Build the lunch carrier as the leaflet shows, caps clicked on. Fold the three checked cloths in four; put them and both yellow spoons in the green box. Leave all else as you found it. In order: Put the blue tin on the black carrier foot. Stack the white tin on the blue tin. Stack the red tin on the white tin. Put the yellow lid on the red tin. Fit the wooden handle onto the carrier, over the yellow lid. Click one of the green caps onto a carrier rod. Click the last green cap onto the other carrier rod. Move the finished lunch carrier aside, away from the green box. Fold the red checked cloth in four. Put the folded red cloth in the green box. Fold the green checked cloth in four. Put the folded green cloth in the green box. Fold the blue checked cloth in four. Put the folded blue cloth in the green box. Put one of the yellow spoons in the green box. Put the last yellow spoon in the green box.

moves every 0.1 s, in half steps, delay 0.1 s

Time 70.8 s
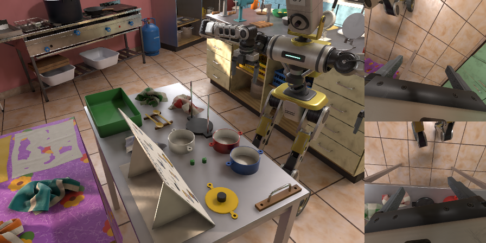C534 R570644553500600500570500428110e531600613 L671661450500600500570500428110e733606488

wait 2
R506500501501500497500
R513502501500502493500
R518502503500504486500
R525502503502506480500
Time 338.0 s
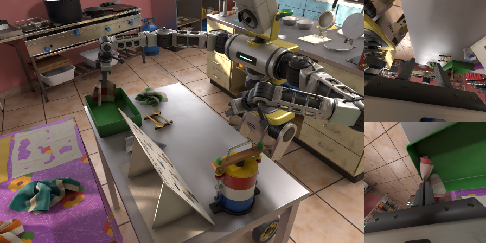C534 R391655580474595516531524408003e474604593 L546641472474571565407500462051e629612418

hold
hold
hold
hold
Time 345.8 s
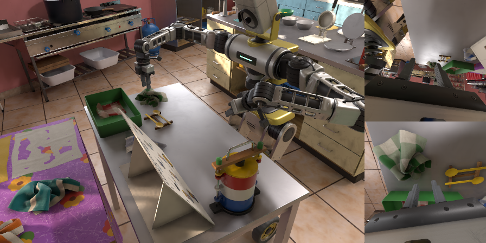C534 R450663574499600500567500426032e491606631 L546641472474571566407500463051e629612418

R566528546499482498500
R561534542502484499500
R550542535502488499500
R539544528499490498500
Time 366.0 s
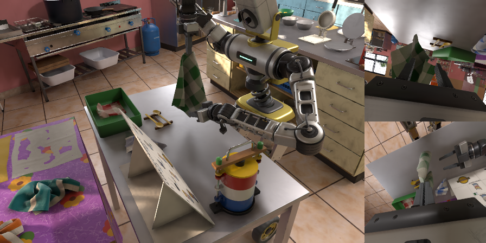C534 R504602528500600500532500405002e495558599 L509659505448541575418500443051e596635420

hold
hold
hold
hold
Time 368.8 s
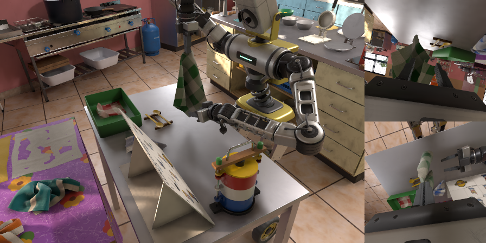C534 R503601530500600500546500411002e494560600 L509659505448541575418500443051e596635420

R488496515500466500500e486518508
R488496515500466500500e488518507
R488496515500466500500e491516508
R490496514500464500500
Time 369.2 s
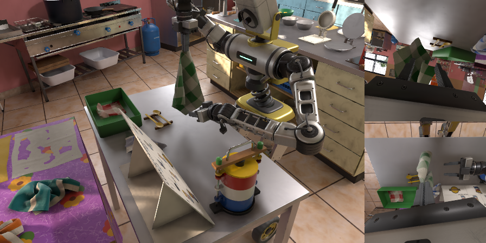C534 R500600533500600500567500426002e492563603 L509659505448541575418500443051e596635420

R490496514500464500500
R491498512502466499500
R492498510500466500500
R493498507500466500500
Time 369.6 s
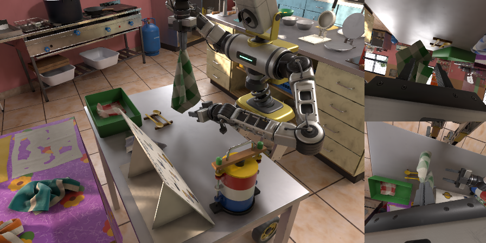C534 R498599536501600500584500446002e491566605 L509659505448541575418500443051e596635420

R493498507501466502500e504498507
R496498505501464502500
R498498504500464500500
R497500502500466500500
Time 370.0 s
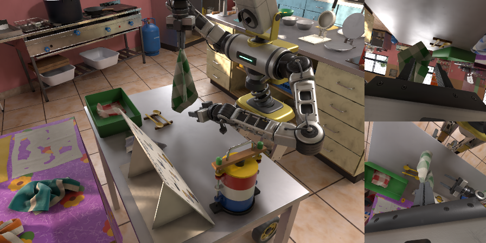C534 R497599538500600500595500470002e491566606 L509659505448541575418500443051e596635420

R497500502500466500500e500500504
R498500504500466500500
R498498504500466500500e503498505 L500500500
R497500502500464500500
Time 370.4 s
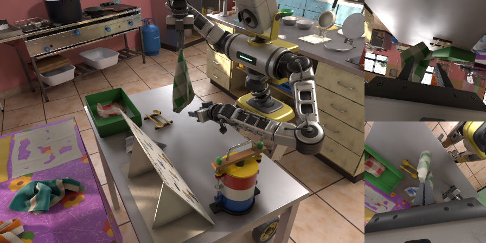C534 R496599538500600500600500496002e491567606 L510659505448541575418500443051e596635420

R497500502500464500500e502500503
R497500502500466500500e506496506
R498498504500466500500
R498498504500466500500
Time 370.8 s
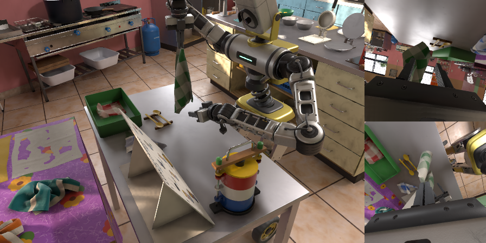C534 R496599539500600500597500523002e491567607 L509659505448541575418500443051e596635420

R497500502500466500500
R497500502500466500500e501500502
R497500502500468500500e506494506
R498498501500472500500
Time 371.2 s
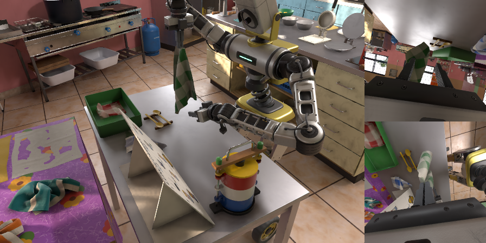C534 R495599540500600500588500547002e491567608 L509659505448541575418500443051e596635420

R498498501500478500500
R498500501500484500500
R498500501500490500500
hold
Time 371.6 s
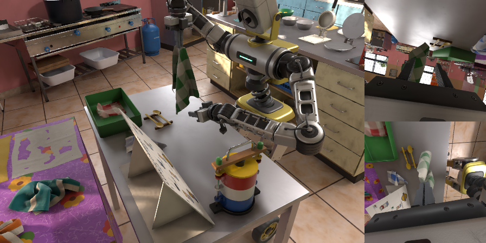C534 R495598540500600500579500561002e491567608 L509659505448541575418500443051e596635420

hold
hold
hold
hold
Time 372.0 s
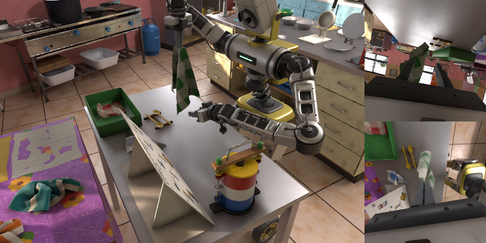C534 R494598540500600500578500563002e491567608 L509659505448541575418500443051e596635420

hold
hold
hold
hold
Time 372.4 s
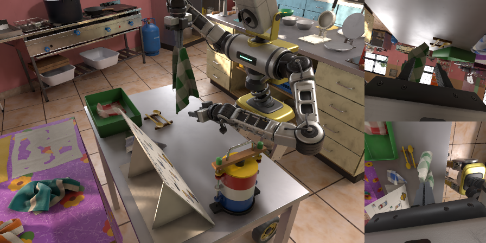C534 R494598540500600500578500563002e491567608 L509659505448541575418500443051e596635420

hold
hold
hold
hold
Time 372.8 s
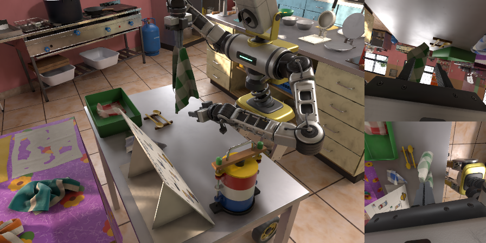C534 R494598540500600500578500563002e491567608 L509659505448541575418500443051e596635420

hold
hold
hold
hold
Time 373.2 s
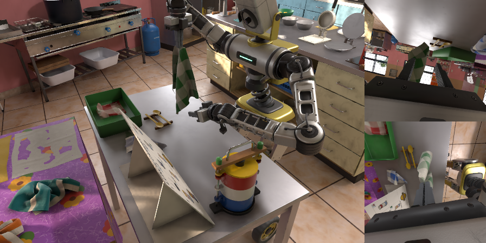C534 R494598540500600500578500563002e491567608 L509659505448541575418500443051e596635420

hold
hold
hold
hold
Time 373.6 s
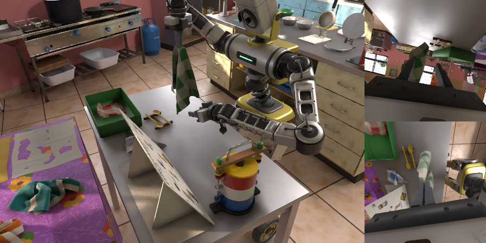C534 R494598540500600500578500563002e491567608 L509659505448541575418500443051e596635420

hold
hold
hold
hold
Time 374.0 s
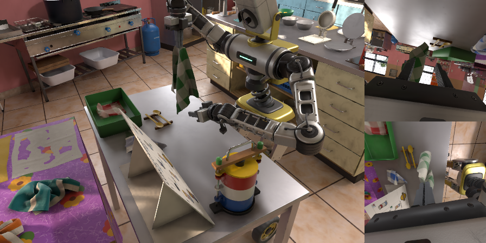C534 R494598540500600500578500563002e491567608 L509659505448541575418500443051e596635420

hold
hold
hold
hold
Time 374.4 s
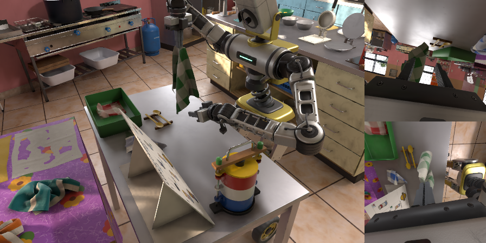C534 R494598540500600500578500563002e491567608 L509659505448541575418500443051e596635420

hold
hold
hold
hold
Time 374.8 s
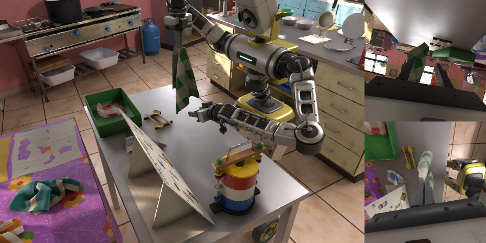C534 R494598540500600500578500563002e491567608 L509659505448541575418500443051e596635420

hold
hold
hold
hold
L504496507
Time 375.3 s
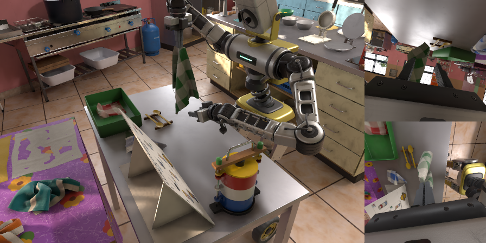C534 R494598540500600500578500563002e491567608 L509659505448541575418500443051e596635420

L508492514503502501497
L516484525503504501500
L523480537501504502500
L525476543502504503500
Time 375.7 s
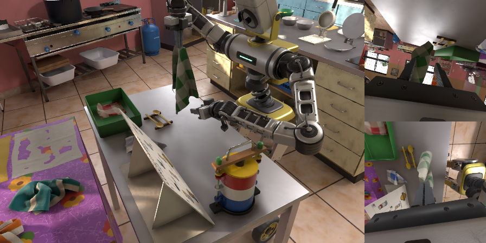C534 R494598540500600500578500563002e491567608 L512657509449540576417500444048e595634420

L521478546504504502496e482496502
L511484545503504501500
L500490542
L490494541
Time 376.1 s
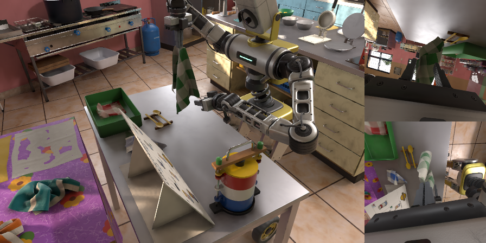C534 R494598540500600500578500563002e491567608 L516653519450538578416500446044e591634421

L484500538500502500497
L482502535
L482502532
L486502523
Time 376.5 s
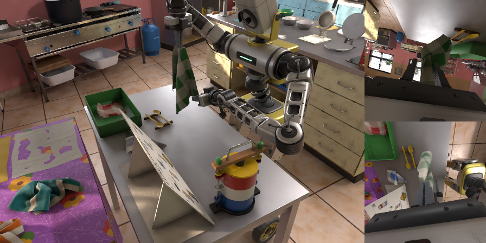C534 R494598540500600500578500563002e491567608 L513653527451538579415500447041e583638425

L491502515
L495500508
hold
hold
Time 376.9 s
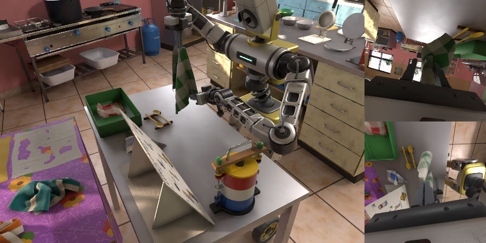C534 R494598540500600500578500563002e491567608 L511653530451538579415500447041e579640428

hold
hold
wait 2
L502500503500500500487
L504502507500500500477
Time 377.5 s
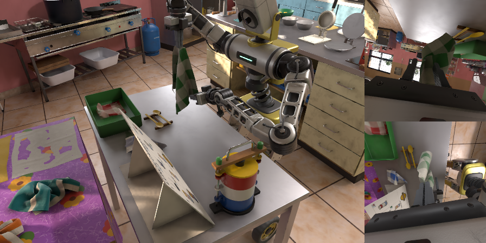C534 R494598540500600500578500563002e491567608 L511653530451538579415500447041e579640428

L504504510
L500504512
hold
hold
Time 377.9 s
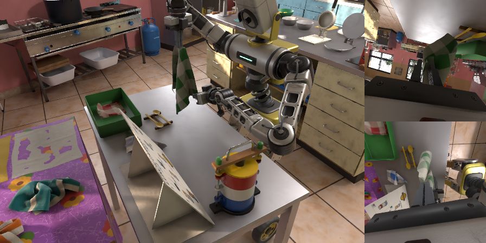C534 R494598540500600500578500563002e491567608 L511653532451538579415500447018e578642429

hold
L500500500500500500496
hold
L498502501500500500486
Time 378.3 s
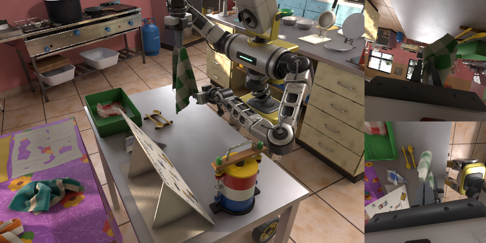C534 R494598540500600500578500563002e491567608 L511653532451538579415500447014e578642429

hold
hold
hold
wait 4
R502500503496500498500 L504496495497500499500
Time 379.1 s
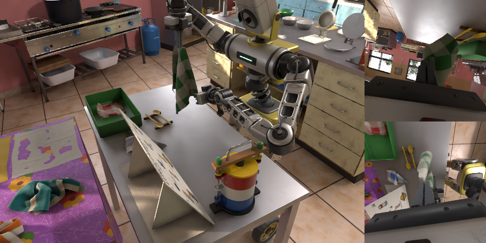C534 R494598540500600500578500563002e491567608 L511654532451538579415500447002e578642430

R501502506494500494500 L509490488493500497500
R503502508490502492500 L514484477488500491500
R505502511486502490500 L519480469484502489500
R505504516481504488500 L522474460477502486500
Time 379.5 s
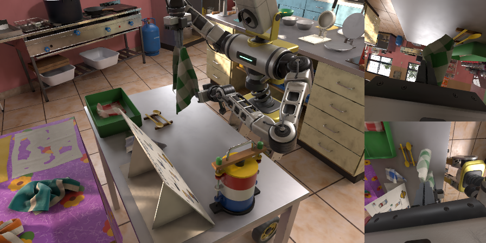C534 R495599541505600494579500562002e491569611 L513651528453545576415500447002e578639428

R504508518477504486500 L525468454472502485500
R507510522476504484500 L527464453469504481500
R507512522477506482500 L527462453469504481500
R505516520477506482500 L526460455468504482500
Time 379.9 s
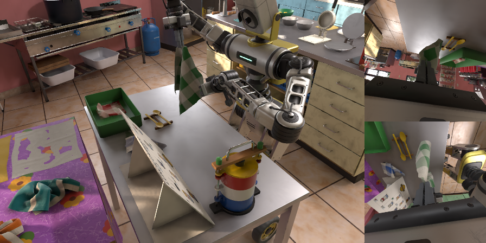C534 R496601545514596477581502559002e492577621 L519644518461565565414499449002e578624423

R507520519475504483500 L524458459467502481500
R505524520475506483500 L520458464468502480500
R507528522475506483500 L519458469468504480500
R507532522475504483500 L515456474469504481500
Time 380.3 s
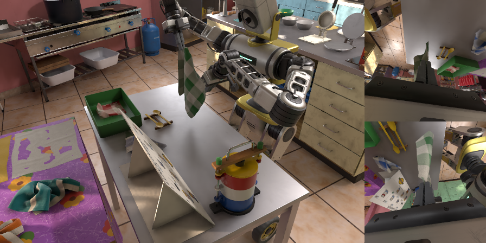C534 R498605550525587459584502555002e496590633 L524635510472583548413499451002e575608422

R505536520476504484500 L513456480468502482500
R505540520478506483500 L509458485468502482500e466428533
R505540520478506483500 L507460489471502483500
R505534516480504487500 L506466494476502484500
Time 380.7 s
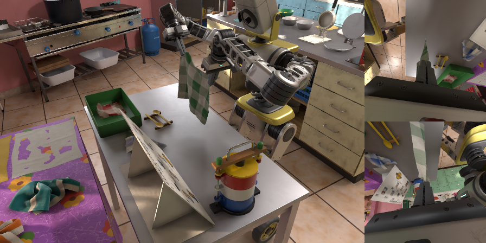C534 R499613554533574442586501551002e504605643 L526625505484595527412499453002e568594428

R504528514484502489500 L503474498480502487500
R504522510490502492500 L501482497485502491500
R501516506494502494500 L500488500490502495500
L500494500
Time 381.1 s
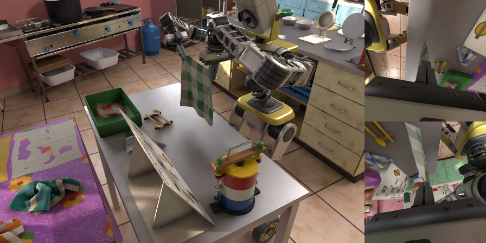C534 R500619557537565434587500549002e513616648 L527620505493599514411500454002e563585435

R500502500
hold
hold
hold
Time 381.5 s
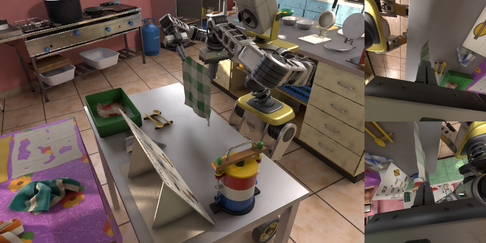C534 R500620557538564433587500549002e514617648 L527620505494599513411500454002e562584436

hold
hold
hold
hold
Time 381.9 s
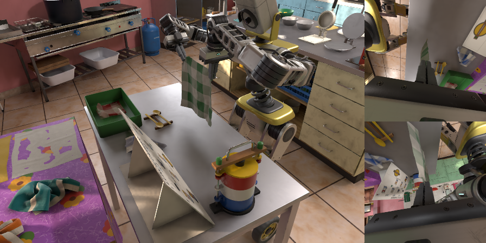C534 R500620557538564433587500549002e514617648 L527620505494599513411500454002e562584436

hold
hold
hold
hold
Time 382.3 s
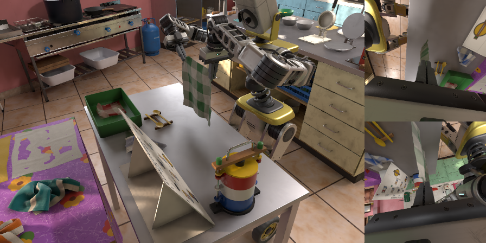C534 R500620557538564433587500549002e513617648 L527620505494599513411500454002e562584436

hold
hold
hold
hold
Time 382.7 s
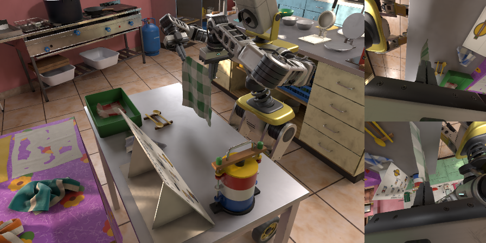C534 R500620557538564433587500549002e513617648 L527620505494599513411500454002e562584436

hold
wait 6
R504500495 L504502495
R507502489 L507502489
R513502480501500502500 L513502480
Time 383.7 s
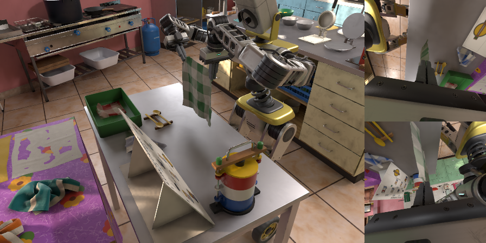C534 R500620556537564433587500549002e513617648 L528620504493599513411500454002e563584435

R521504473 L520504471
R527504464503500501500 L526504463499500498500
R530504458504500502500 L529506456
R531506455505502504500 L531506452497500499500
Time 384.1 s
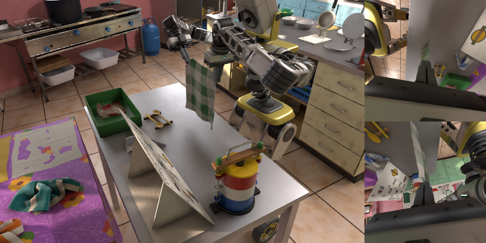C534 R505621549537566435587500549002e511614647 L532621497494599512411500454002e568586430

R532506454505502504500 L532506454
R531506455507500503500 L532506457e548510475
R528506459508500505500 L528508459498502497500e548508475
R525506461509502506500 L527508460
